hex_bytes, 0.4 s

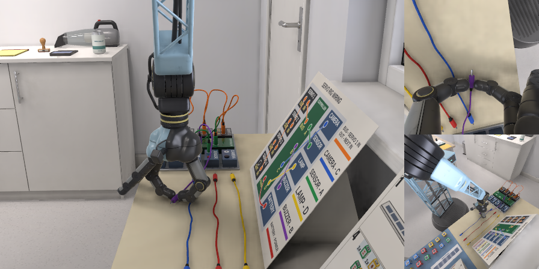R -66 459 876, -1 100 0, -92 -1 39, 7, tips 0 -16 158, 30 123 158, 0 14 160, -30 125 157. Base. Camera 463, -1 33 94, 100 2 0

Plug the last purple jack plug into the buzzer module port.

800800800800800800FFF8008C976680077586D8006C770980079C856800800800
